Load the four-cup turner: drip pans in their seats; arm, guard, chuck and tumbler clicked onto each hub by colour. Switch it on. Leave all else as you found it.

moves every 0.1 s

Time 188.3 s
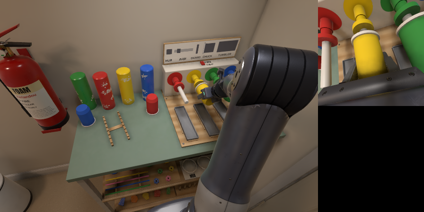C544 R558633400486577562598500522059e543538299 E488544

hold
hold
R500499499500500500527
hold
hold
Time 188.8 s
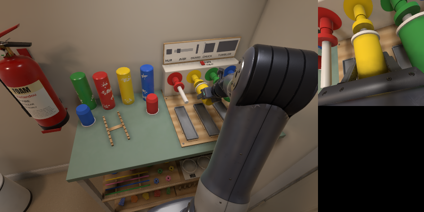C544 R558633400486577562598500522069e543538299 E488544

hold
hold
hold
R500498498
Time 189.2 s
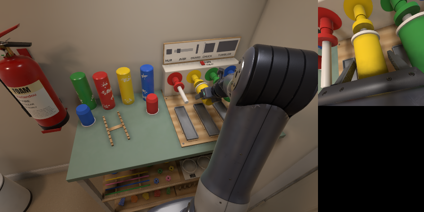C544 R558633400486577562598500522086e543538299 E488544

R501493495
R501485492500500501500
R500474491499501502500
R495465492498503505500
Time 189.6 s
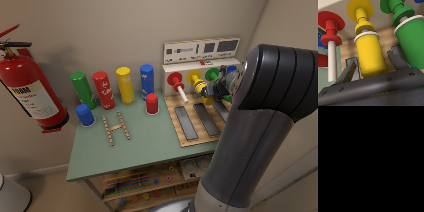C544 R558629397486577562598501521086e541536294 E488544

R485461495496505509500
R473464497493507512500
R462473499491509514500
R455483499490511516500
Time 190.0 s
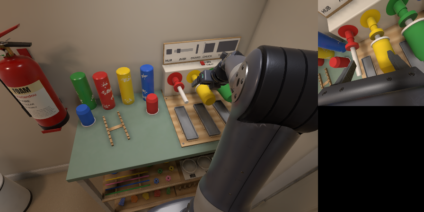C544 R547612396479580556598519510086e537533287 E488544

R450490499489511517500
R447496498488512517500
R444501497487512517500
R444504495487512516500
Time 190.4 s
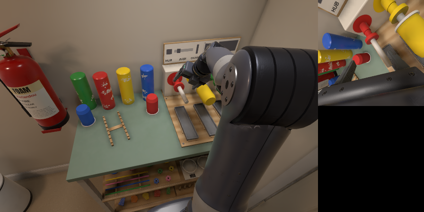C544 R525610395469583546590541487086e533533288 E488544

R442506494486513516500
R442508494486513516500
R441510494485513516500
R441511493484513516500
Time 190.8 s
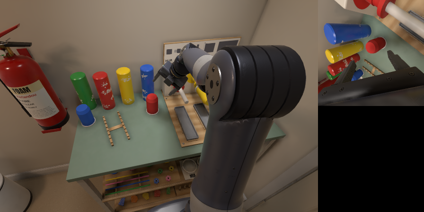C544 R499613392458583535574554460086e529534292 E488544

R441512492483512515500
R441513492483512514500
R441514493483513514500
R441514492482513513500
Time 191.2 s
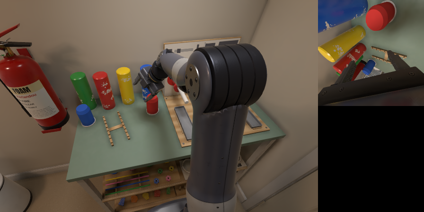C544 R473619389446581523552554434086e523537300 E488544

R440514492481513513500
R441515492481512513500
R441515492480512512500
R442515491480512511500
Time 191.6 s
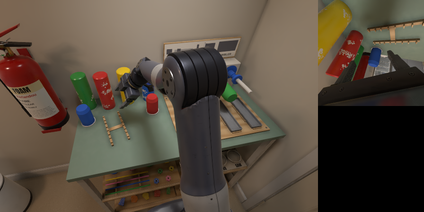C544 R447626385436576511529538412086e513543309 E488544

R444514491480512511500
R447513492480511510500
R454512494482509508500
R462510495485507507500
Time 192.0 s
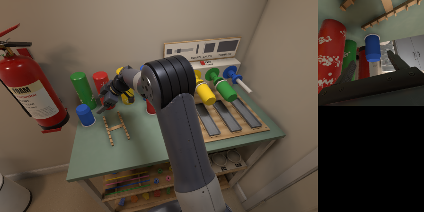C544 R426631382428570502513515402086e503551316 E488544

R471507496489505505500
R480505498493504504500
R489504498496502502500
R496502499498501501500
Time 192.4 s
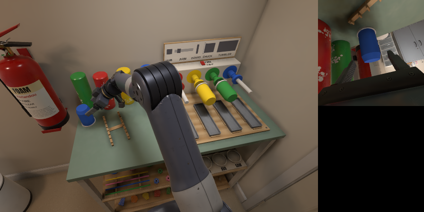C544 R414635381424565496505500400086e498556319 E488544

hold
hold
hold
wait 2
R503498499
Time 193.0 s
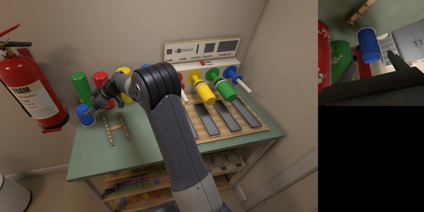C544 R414636381424564496504500400086e498556319 E488544

hold
hold
hold
R498502499
R495506499
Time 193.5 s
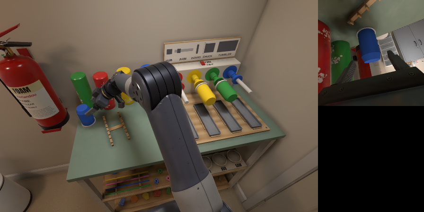C544 R414636381424564496504500400086e498556319 E488544

R489513500
R484518500
R481521499
R481521499
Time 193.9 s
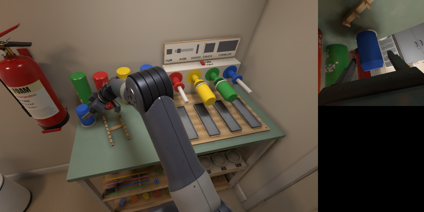C544 R407643381424565496505500400086e493562322 E488544

R483518499
R488514498
R494508499
R497503499
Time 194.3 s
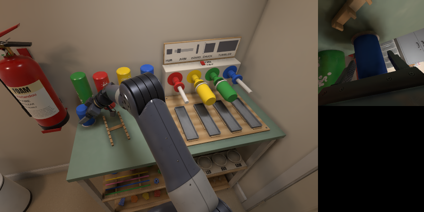C544 R402650380424565496505500400086e489567324 E488544

R499500499
hold
hold
hold
R501498500500500500460
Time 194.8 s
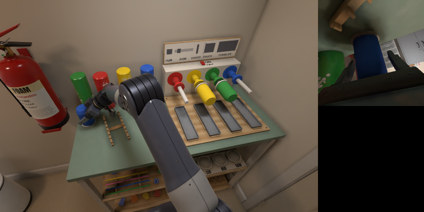C544 R401651380424565496504500400086e488567324 E488544

R501498500500500500460
R501499499500500500460
R502499499500500500460
R501499499500500500460
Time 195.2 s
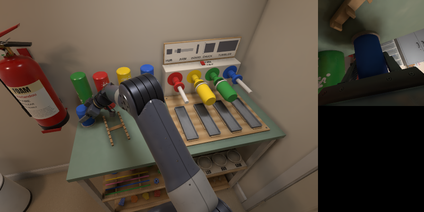C544 R401651380424565496504500400064e488567324 E488544

R501499499500500501490
R502496498500500500490
R504490497501500500490
R509482494503499499500
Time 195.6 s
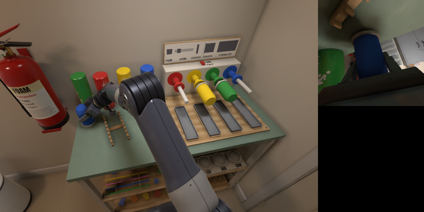C544 R402648380424565497505501400063e489566323 E488544

R518476490506497498500
R530473486510495496500
R544472483514493495500
R554475481516492493500
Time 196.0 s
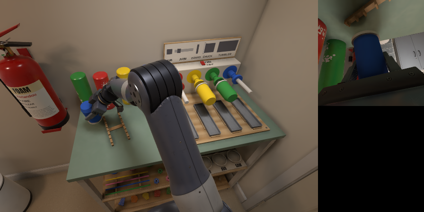C544 R417637374428569502513517402063e497553314 E488544

R559480482516492493500
R561484484516492493500
R563487485515492492500
R564489486514492492500
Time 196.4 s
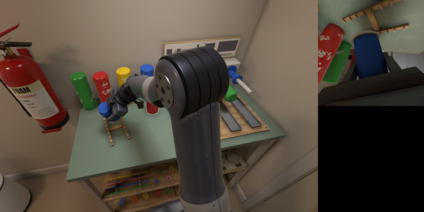C544 R443630367435575511527537411063e512539300 E488544

R565491488514491492500
R565493489513491492500
R565495490513492491500
R565496491513492491500
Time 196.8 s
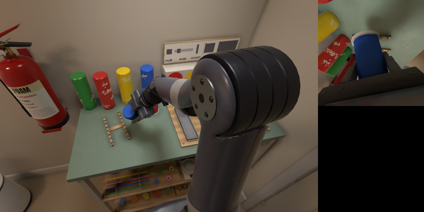C544 R467628363440578518541549423063e524533286 E488544

R565497493512492491500
R565498494512492491500
R565499495511492491500
R566499496511491491500
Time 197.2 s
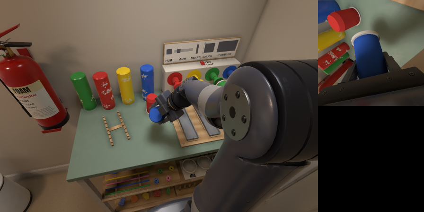C544 R498627360448581527557556440063e530531275 E488544

R564500498511492490500
R564501499511492490500
R564501500510492490500
R565501501510492490500
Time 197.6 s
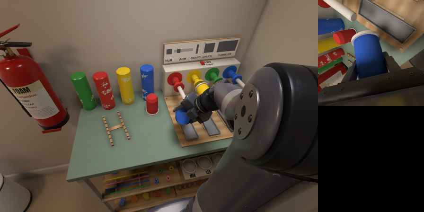C544 R525627359455583534571556458063e532530272 E488544

R564502502510492490500
R564503504510491489500
R565503506510491489500
R565503507510492489500
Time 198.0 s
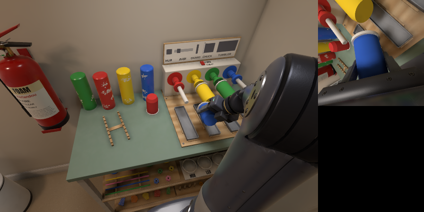C544 R549628361462583540582551474063e537531276 E488544

R565503508510492488500
R565503510510491488500
R566504513510491487500
R566505515510491487500
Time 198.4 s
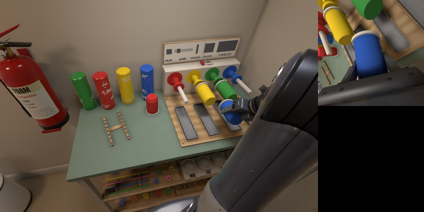C544 R579629366471582550593536495063e547534284 E488544

R565504517509491486500
R563504521509491486500
R561504524510491486500
R556504526509492486500
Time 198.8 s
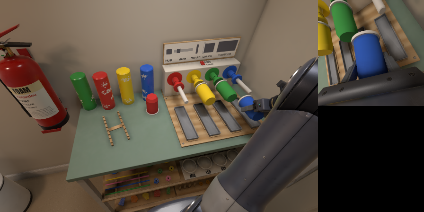C544 R606631375479579557598517512063e561540292 E488544

R546503526508493487500
R534502525506494489500
R523502523505496492500
R513501518503498495500
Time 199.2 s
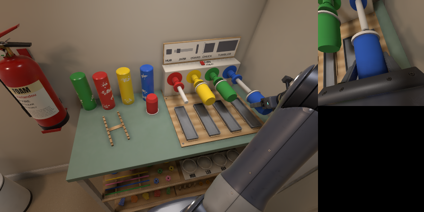C544 R619633385486577562598501521063e570547299 E488544

R506500511502499498500
R501499505
hold
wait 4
R498500500
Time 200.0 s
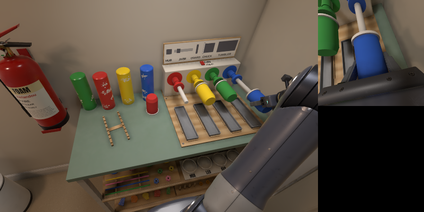C544 R620633387486576563598500521063e571548300 E488544

hold
hold
hold
R499499501
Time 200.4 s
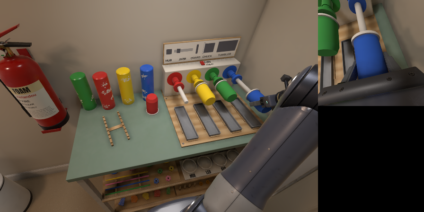C544 R619633387486576563598500521063e571548300 E488544

R498499503
R498499504
R498499505
R498499506
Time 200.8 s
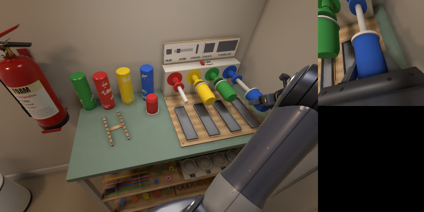C544 R618633389486576563598500521063e571549301 E488544

R498500506
R498500508
R497499510
R497499511
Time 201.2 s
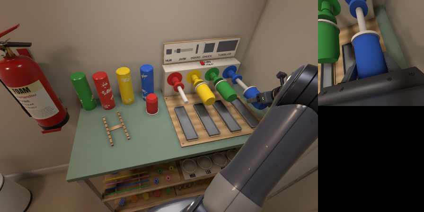C544 R618633393486577563598500521063e571550303 E488544

R497499512
R496499517
R494499522
R494499524
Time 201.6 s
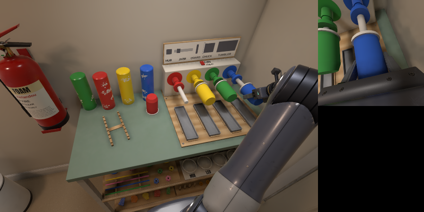C544 R616633401486577563598500522063e571552307 E488544

R494498524
R495499522
R495499518
R496499514
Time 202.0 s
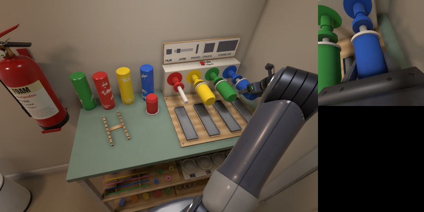C544 R614633410486577563598500521063e571556313 E488544

R497499510
R498499507
R499499504
R499499503500500500500
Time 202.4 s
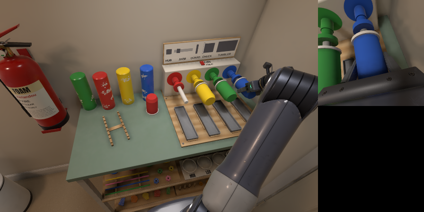C544 R613633413486577562598500522063e572557315 E488544

hold
hold
R499499500
R500499497
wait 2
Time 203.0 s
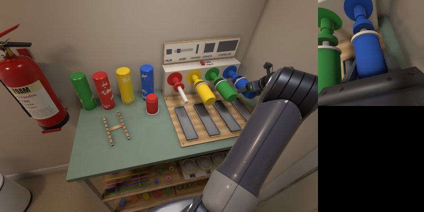C544 R613633412486577563598500522063e572557314 E488544

R499499498500500500523
hold
hold
R500499498
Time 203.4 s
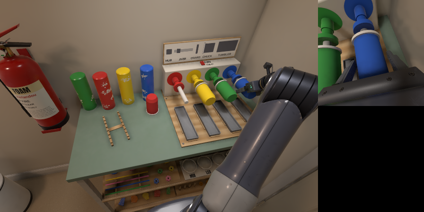C544 R613633412486577563598500522086e571557314 E488544

hold
hold
R500498499
R500494497500500499500
R500488493500499498500
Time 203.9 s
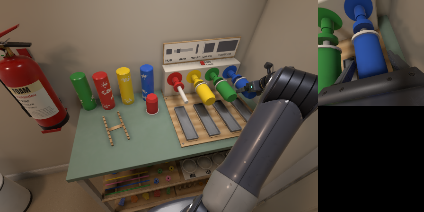C544 R614632411486577563598500522086e571556313 E488544

R499478491499498496500
R496467490499496492500
R485460493498493486500
R474458495497490482500
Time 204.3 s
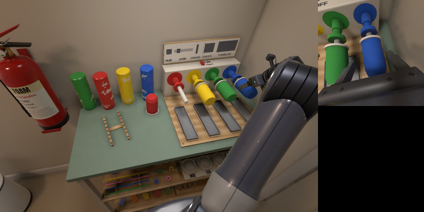C544 R611620408492579561595489528086e565549308 E488544

R463463497496488479500
R457472498495488478500
R452481499494488478500
R450487499494488479500
